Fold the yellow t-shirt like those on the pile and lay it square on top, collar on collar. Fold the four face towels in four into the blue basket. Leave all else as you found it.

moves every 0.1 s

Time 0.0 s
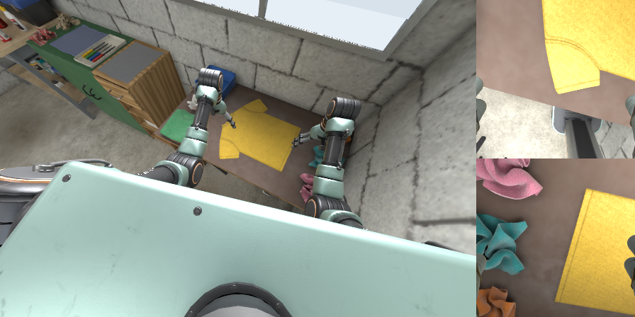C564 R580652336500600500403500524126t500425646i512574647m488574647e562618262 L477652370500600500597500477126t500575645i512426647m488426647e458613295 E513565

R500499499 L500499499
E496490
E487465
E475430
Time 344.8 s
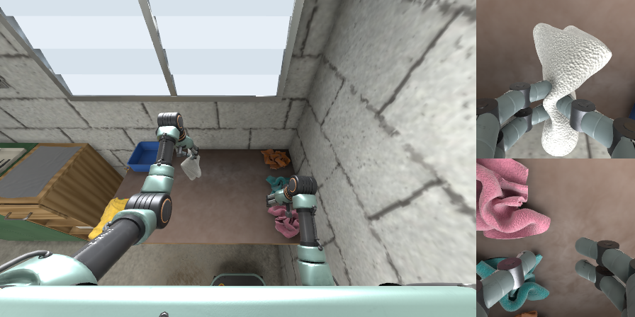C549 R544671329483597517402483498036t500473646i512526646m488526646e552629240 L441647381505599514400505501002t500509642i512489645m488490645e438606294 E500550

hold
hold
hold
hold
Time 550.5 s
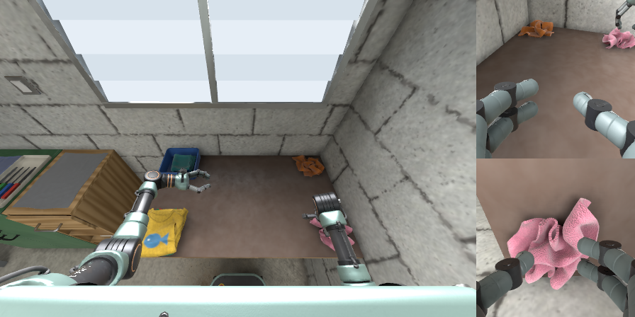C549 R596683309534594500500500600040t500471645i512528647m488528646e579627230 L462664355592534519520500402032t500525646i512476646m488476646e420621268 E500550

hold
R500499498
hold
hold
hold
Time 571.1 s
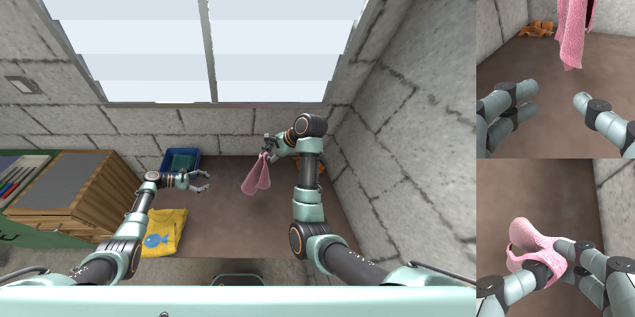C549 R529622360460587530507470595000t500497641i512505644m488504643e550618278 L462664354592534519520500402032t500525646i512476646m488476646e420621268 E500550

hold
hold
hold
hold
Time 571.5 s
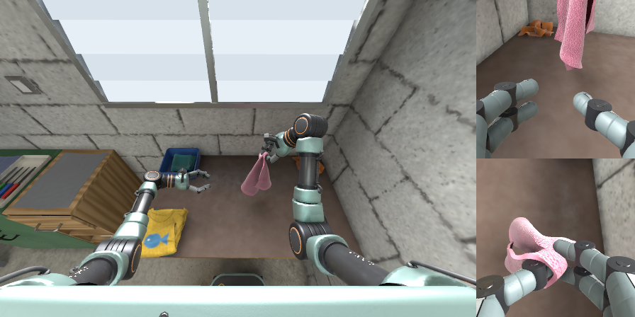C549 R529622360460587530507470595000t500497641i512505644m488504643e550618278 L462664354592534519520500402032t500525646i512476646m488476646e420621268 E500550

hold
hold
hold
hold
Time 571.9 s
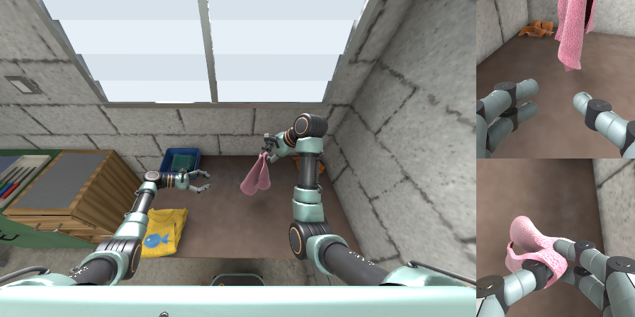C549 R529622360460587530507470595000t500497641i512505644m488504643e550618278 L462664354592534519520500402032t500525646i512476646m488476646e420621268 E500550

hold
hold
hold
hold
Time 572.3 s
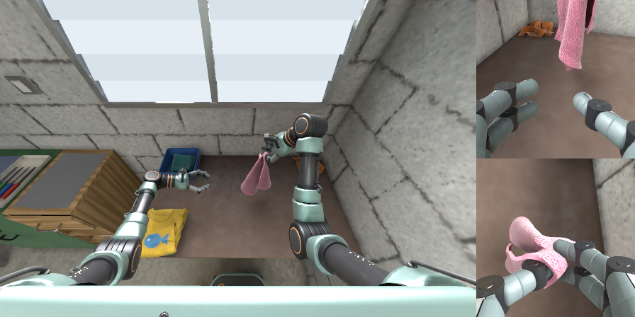C549 R529622360460587530507470595000t500497641i512505644m488504643e550618278 L462664354592534519520500402032t500525646i512476646m488476646e420621268 E500550

hold
hold
hold
hold
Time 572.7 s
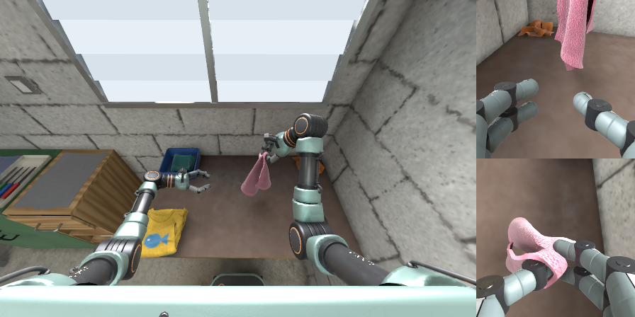C549 R529622360460587530507470595000t500497641i512505644m488504643e550618278 L462664354592534519520500402032t500525646i512476646m488476646e420621268 E500550

hold
hold
hold
hold
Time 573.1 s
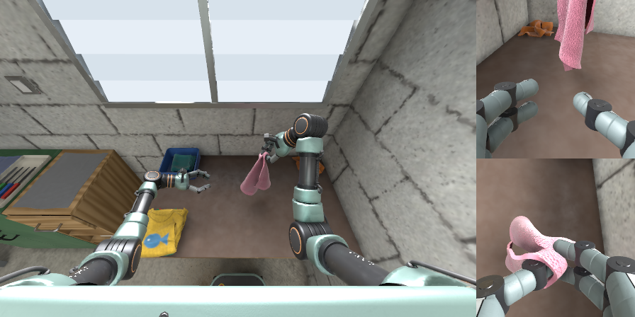C549 R529622360460587530507470595000t500497641i512505644m488504643e550618278 L462664354592534519520500402032t500525646i512476646m488476646e420621268 E500550

hold
hold
hold
hold
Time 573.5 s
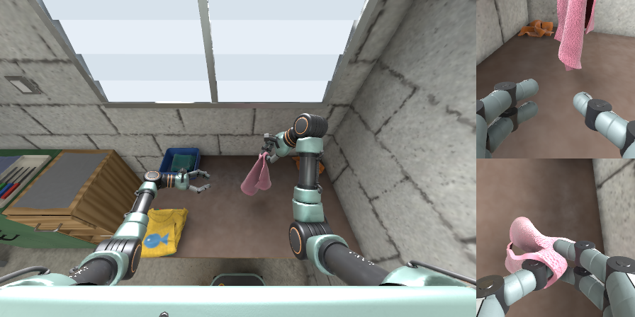C549 R529622360460587530507470595000t500497641i512505644m488504643e550618278 L462664354592534519520500402032t500525646i512476646m488476646e420621268 E500550

hold
hold
L515497495500501500500t500498500i500501500m500501500
L530496490500502500500t500492498i500505499m500505499
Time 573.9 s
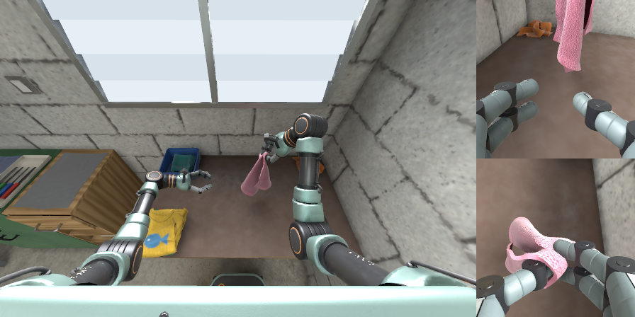C549 R529622360460587530507470595000t500497641i512505644m488504643e551618278 L466664353592534518519500402031t500525646i512476646m488476646e421621267 E500550

L539495488500503500500t500496500i500503500m500503500
L540495488500503500500t500493498i500505499m500505499
L538495489500503500500t500485495i500512497m500512497
L537496488500503500500t500497500i500502500m500502500
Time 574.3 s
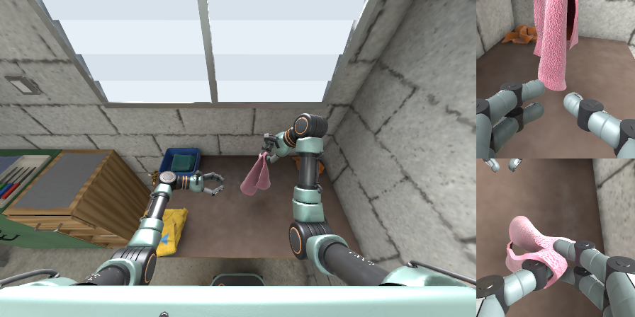C549 R529622360460587530507470595000t500497641i512505644m488504643e550618278 L482662349593534514515500401011t500513643i512484645m488484645e430625263 E500550

L536495489500503500500t500505502i500498501m500498501
L537496489500503500500
L537495489500503500500
L535495489500503500500
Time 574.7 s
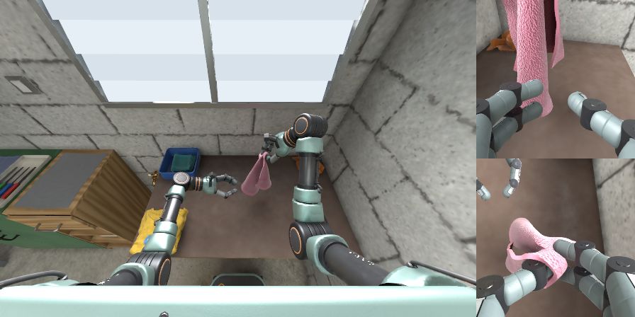C549 R529622360460587530507470595000t500497641i512505644m488504643e550618278 L497661344593534510511500401023t500521645i512481646m488480646e440626260 E500550

L523497492
hold
hold
hold
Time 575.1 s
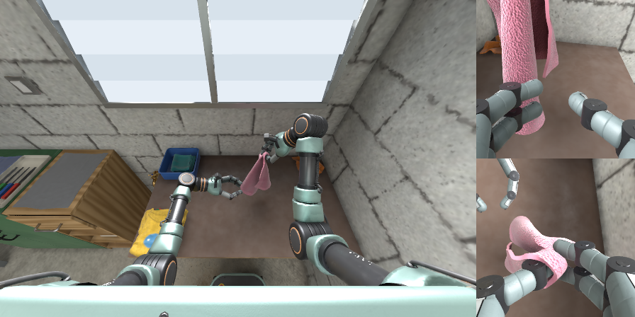C549 R529622360460587530507470595000t500497641i512505644m488504643e550618278 L501661343594534509510500401024t500521646i512480646m488480646e444627259 E500550

hold
hold
L500499499
hold
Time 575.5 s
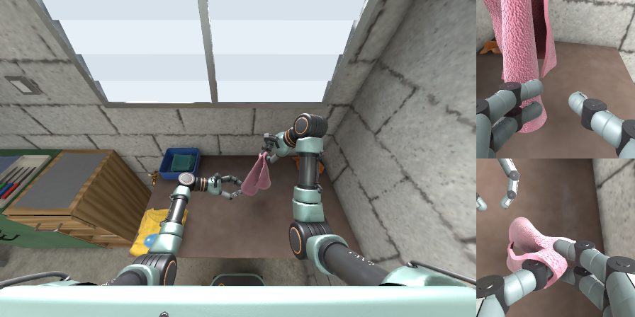C549 R529622360460587530507470595000t500497641i512505644m488504643e550618278 L501661343594534509510500401024t500521646i512480646m488480646e444627259 E500550

hold
hold
hold
hold
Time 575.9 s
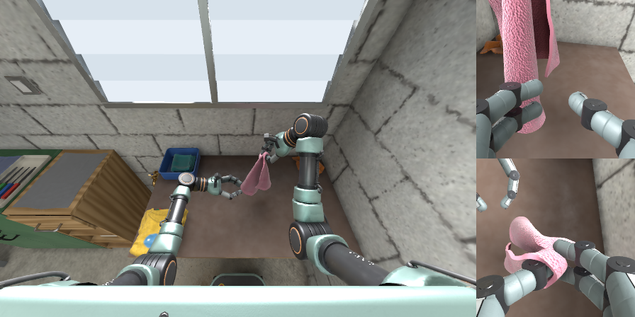C549 R529622360460587530507470595000t500497641i512505644m488504643e550618278 L501661343594534509510500401024t500521646i512480646m488480646e444627259 E500550

hold
hold
hold
hold
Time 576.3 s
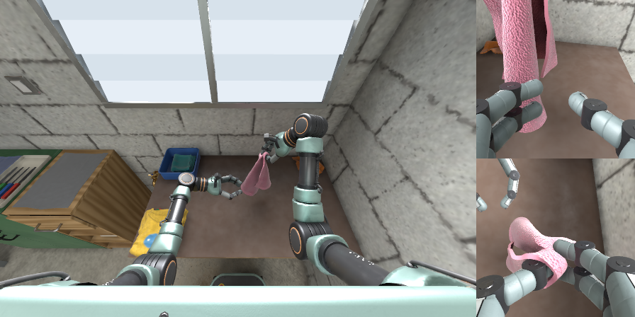C549 R529622360460587530507470595000t500497641i512505644m488504643e550618278 L501661343594534509510500401024t500521646i512480646m488480646e444627259 E500550

hold
hold
hold
hold
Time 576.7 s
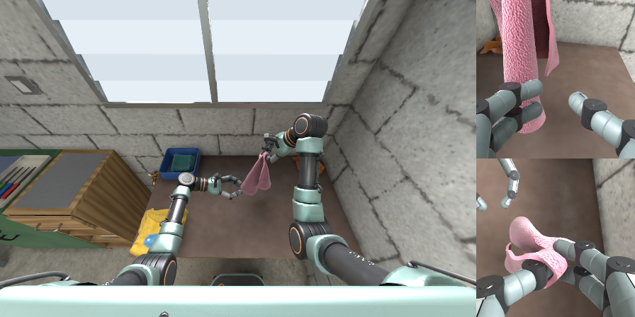C549 R529622360460587530507470595000t500497641i512505644m488504643e550618278 L501661343594534509510500401024t500521646i512480646m488480646e444627259 E500550

R496499503 L497500504
R492498508499500500500 L495500510
R489498511 L494500514501500499500
R489499512 L494500514
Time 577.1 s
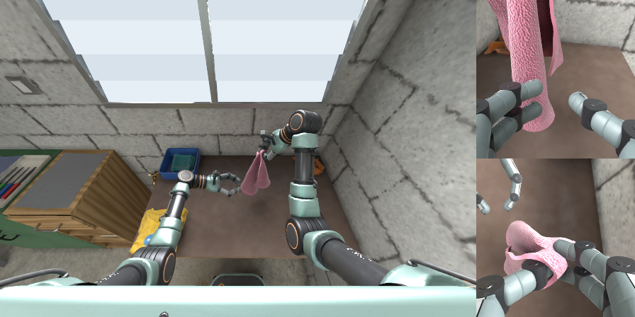C549 R525622364460587529507471596000t500497641i512505644m488504643e547615281 L499661348594533509510500400024t500521646i512480646m488480646e442625265 E500550

R490499511499500500500 L494500512
R490498510 L495500512500500499500
R491498510 L495500512
R491499510500500500500 L494501512501500499500
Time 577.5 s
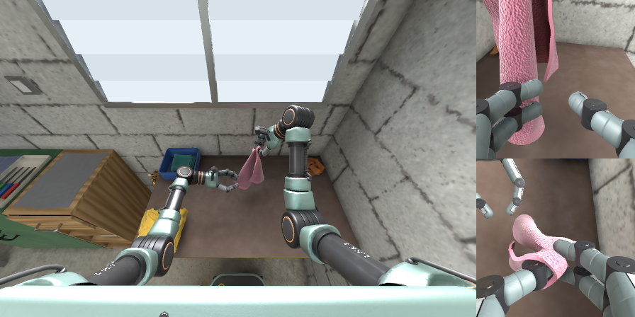C549 R522622368460587528507472596000t500497641i512505644m488504643e545612284 L497662353594532509510500400024t500521646i512480646m488480646e441623270 E500550

R491499511 L494500512
R490499510499500500500 L495500512500500499500
R494499506 L497499508
R498498501500500500500 L499499502
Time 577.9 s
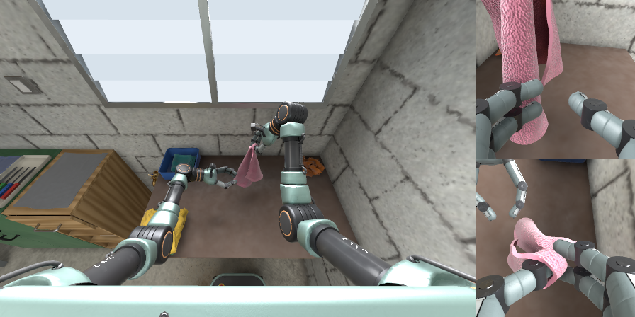C549 R519622372460588527507474596000t500497641i512505644m488504643e543609287 L495662358595531509510500400024t500521646i512480646m488480646e440620275 E500550

hold
hold
R501499498
hold
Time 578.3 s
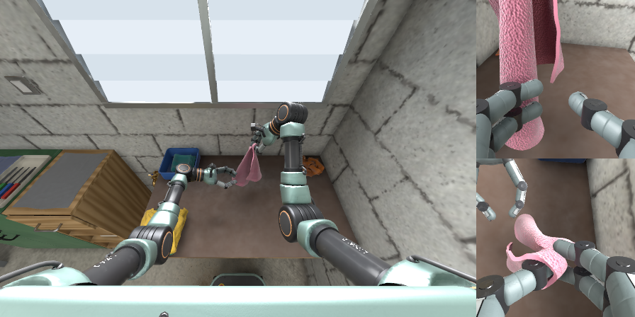C549 R519621372460588527506473596000t500497641i512505644m488504643e543609287 L495662358595531509510500400024t500521646i512480646m488480646e439620276 E500550

L501499499
hold
hold
hold
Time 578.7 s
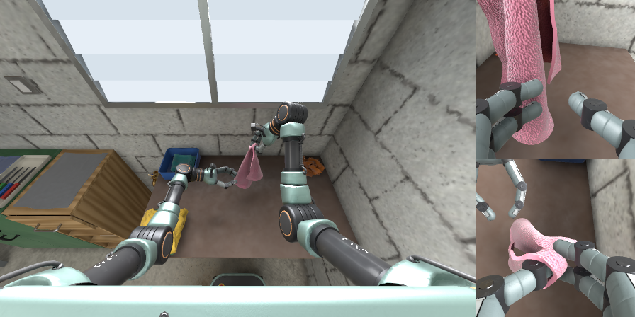C549 R519622372460588527506473596000t500497641i512505644m488504643e543609287 L495662357595531509510500400024t500521646i512480646m488480646e440620275 E500550

hold
hold
hold
hold
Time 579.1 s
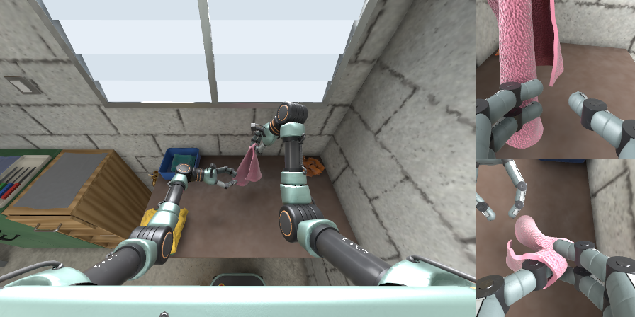C549 R519622372460588527506473596000t500497641i512505644m488504643e543609287 L495662357595531509510500400024t500521646i512480646m488480646e440620276 E500550

hold
hold
hold
hold
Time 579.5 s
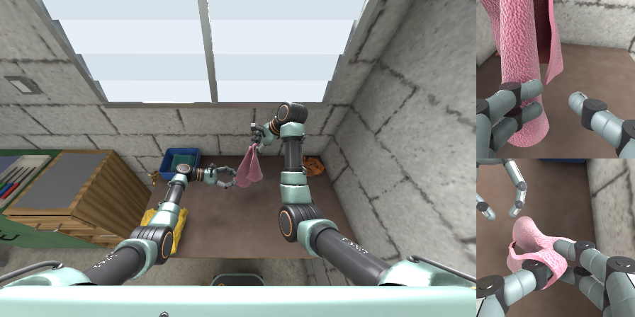C549 R519622372460588527506473596000t500497641i512505644m488504643e543609287 L495662357595531509510500400024t500521646i512480646m488480646e440620276 E500550

hold
hold
hold
hold
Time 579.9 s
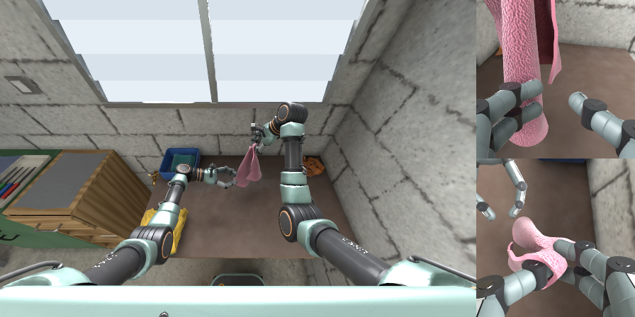C549 R519622372460588527506473596000t500497641i512505644m488504643e543609287 L495662357595531509510500400024t500521646i512480646m488480646e440620276 E500550

hold
hold
hold
hold
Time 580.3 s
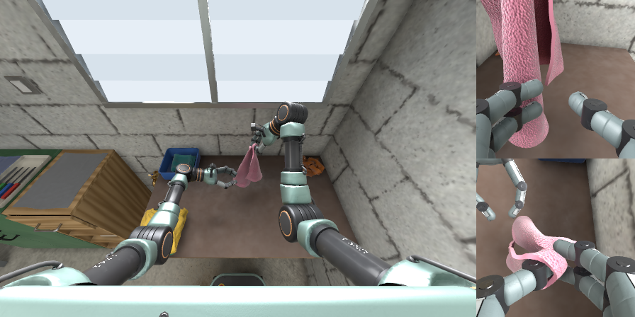C549 R519622372460588527506473596000t500497641i512505644m488504643e543609287 L495662357595531509510500400024t500521646i512480646m488480646e440620276 E500550

hold
hold
hold
hold
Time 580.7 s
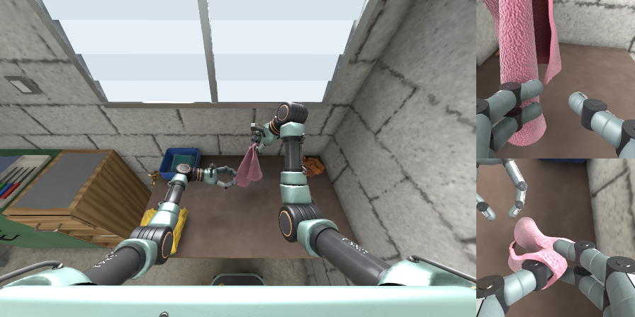C549 R519622372460588527506473596000t500497641i512505644m488504643e543609287 L495662357595531509510500400024t500521646i512480646m488480646e440620276 E500550

hold
hold
hold
hold
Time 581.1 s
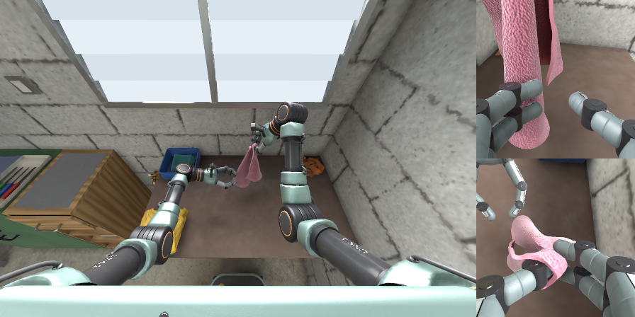C549 R519622372460588527506473596000t500497641i512505644m488504643e543609287 L495662357595531509510500400024t500521646i512480646m488480646e440620276 E500550

hold
hold
hold
hold
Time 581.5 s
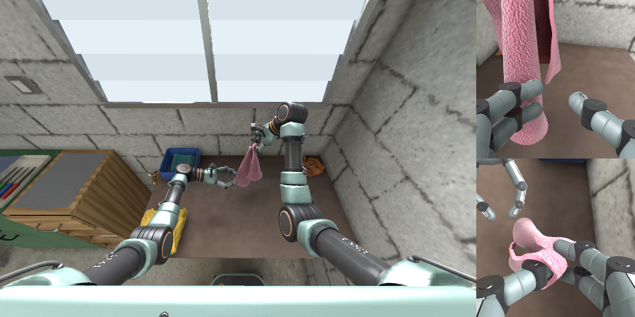C549 R519622372460588527506473596000t500497641i512505644m488504643e543609287 L495662357595531509510500400024t500521646i512480646m488480646e440620276 E500550

hold
hold
hold
hold
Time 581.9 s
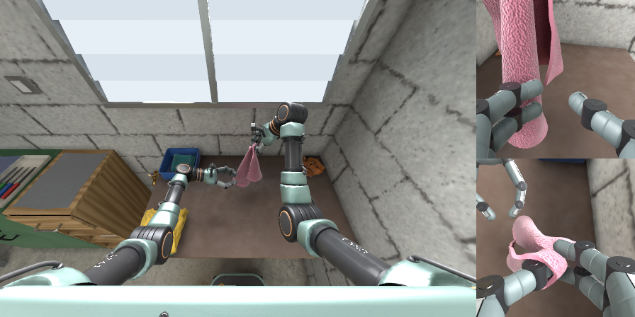C549 R519622372460588527506473596000t500497641i512505644m488504643e543609287 L495662357595531509510500400024t500521646i512480646m488480646e440620276 E500550

hold
hold
hold
hold
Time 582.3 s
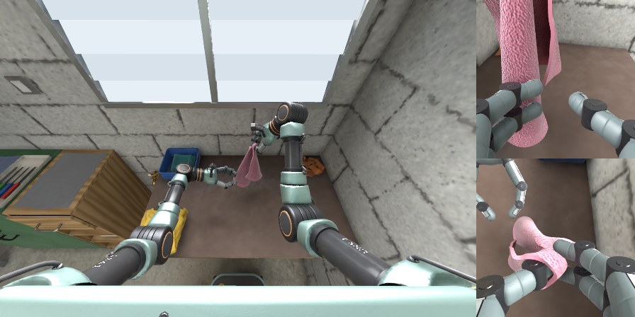C549 R519622372460588527506473596000t500497641i512505644m488504643e543609287 L495662357595531509510500400024t500521646i512480646m488480646e440620276 E500550

hold
hold
hold
hold
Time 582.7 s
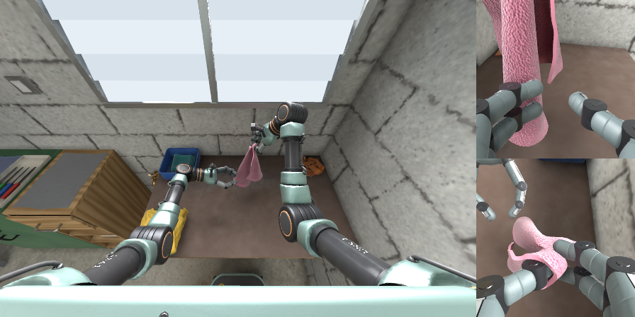C549 R519622372460588527506473596000t500497641i512505644m488504643e543609287 L495662357595531509510500400024t500521646i512480646m488480646e440620276 E500550

hold
hold
hold
hold
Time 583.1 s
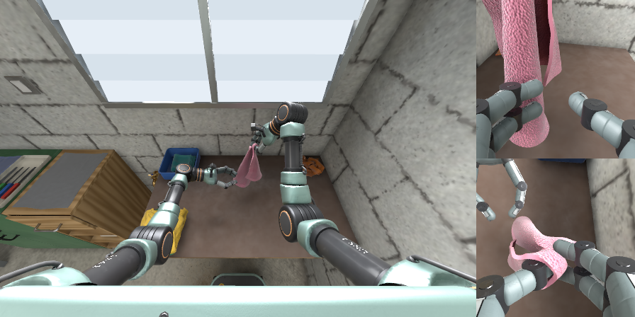C549 R519622372460588527506473596000t500497641i512505644m488504643e543609287 L495662357595531509510500400024t500521646i512480646m488480646e440620276 E500550

hold
hold
hold
hold
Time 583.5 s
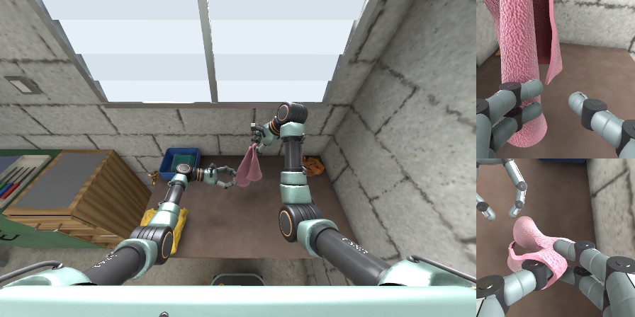C549 R519622372460588527506473596000t500497641i512505644m488504643e543609287 L495662357595531509510500400024t500521646i512480646m488480646e440620276 E500550

hold
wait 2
L508500499
L516500500
L521501500
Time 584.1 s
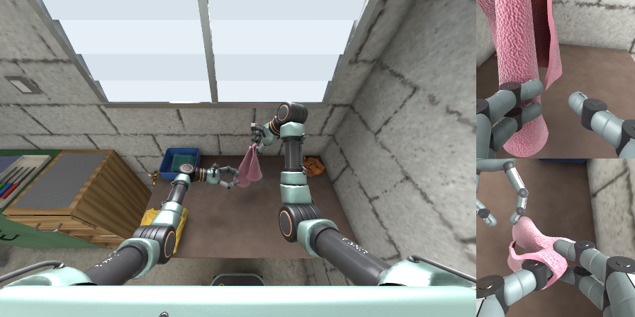C549 R519621372460588527506473596000t500497641i512505644m488504643e543609287 L499662358595531509510500400024t500521646i512480646m488480646e442619276 E500550

L520501500
L518500501
L516500503
L515500503
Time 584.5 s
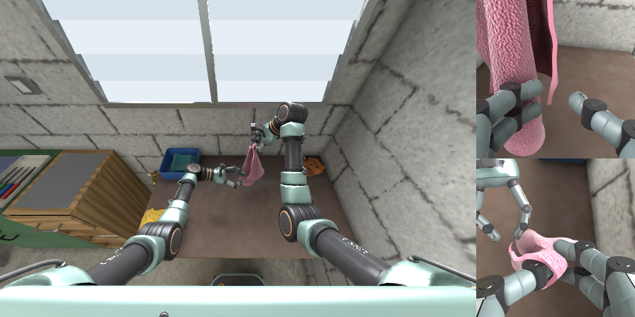C549 R519621372460588527506473596000t500497641i512505644m488504643e543609287 L506663359595531509510500400024t500521646i512480646m488480646e446618278 E500550

L515500502
L514500501
L514499499
L514499498
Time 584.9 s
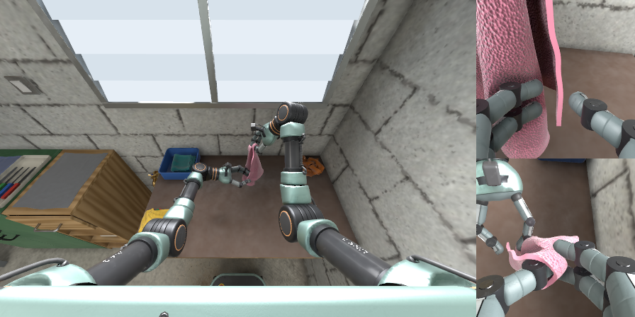C549 R519622372460588527506473596000t500497641i512505644m488504643e543609287 L512663360595531509510500400024t500521646i512480646m488480646e449617280 E500550

L513499498
L508499499
hold
hold
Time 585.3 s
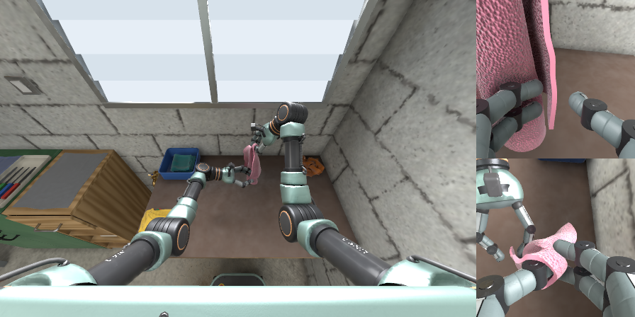C549 R519622372460588527506473596000t500497641i512505644m488504643e543609287 L515664360595531509510500400024t500521646i512480646m488480646e451616280 E500550

hold
L500498498
hold
hold
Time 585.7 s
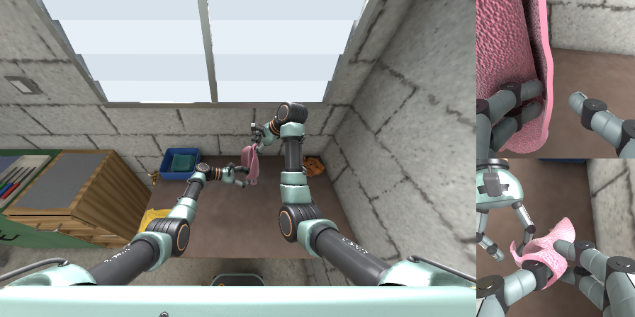C549 R519622372460588527506473596000t500497641i512505644m488504643e543609287 L515663360595531509510500400024t500521646i512480646m488480646e451616280 E500550

hold
hold
hold
hold
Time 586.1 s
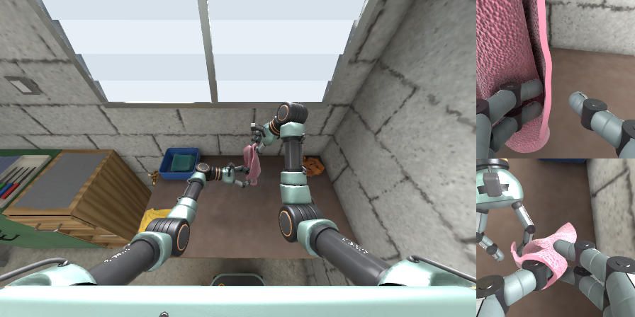C549 R519622372460588527506473596000t500497641i512505644m488504643e543609287 L515663360595531509510500400024t500521646i512480646m488480646e451616280 E500550

hold
hold
hold
hold
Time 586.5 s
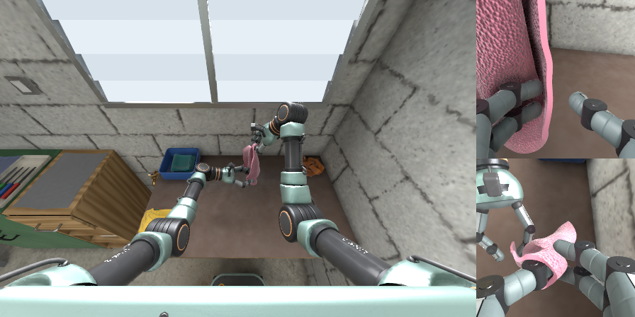C549 R519622372460588527506473596000t500497641i512505644m488504643e543609287 L515663360595531509510500400024t500521646i512480646m488480646e451616280 E500550

hold
hold
hold
hold
hold
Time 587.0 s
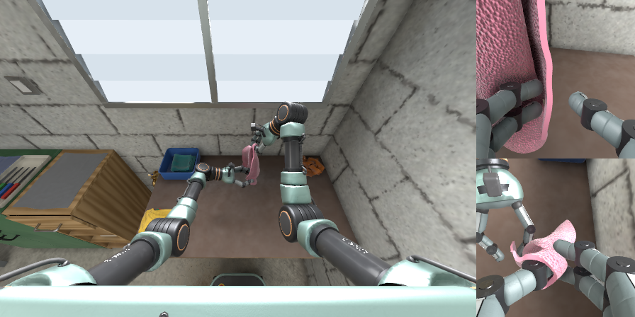C549 R519622372460588527506473596000t500497641i512505644m488504643e543609287 L515663360595531509510500400024t500521646i512480646m488480646e451616280 E500550

hold
hold
hold
hold
L500499499t500499500
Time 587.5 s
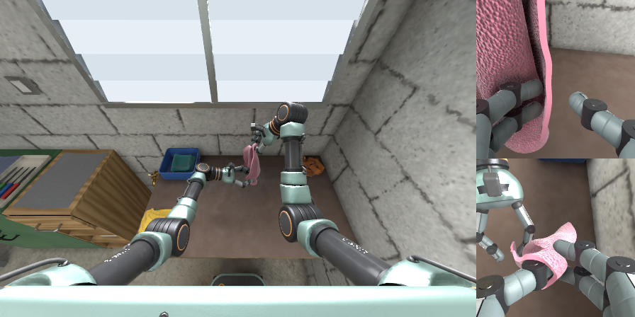C549 R519622372460588527506473596000t500497641i512505644m488504643e543609287 L515663360595531509510500400024t500521646i512480646m488480646e451616280 E500550

Lt500498499i500501500m500501500
L500499500t500492497i500505498m500506498
Lt500496500i500504500m500504500
L500498500t500495499i500504499m500504499
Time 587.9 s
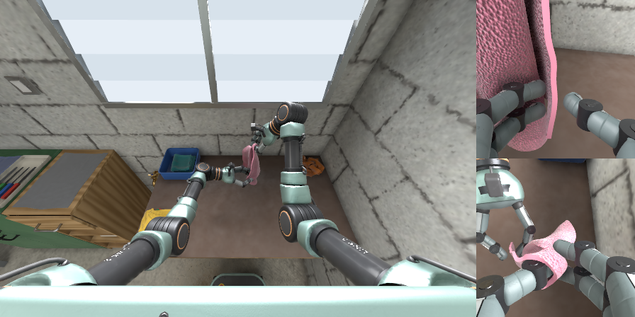C549 R519622372460588527506473596000t500497641i512505644m488504643e543609287 L515664360595531509510500400015t500516644i512484646m488484646e451616281 E500550

L500498500t500488495i500510497m500510497
Lt500497501i500503501m500503501
L499499500
Lt500503503i500500502m500500502
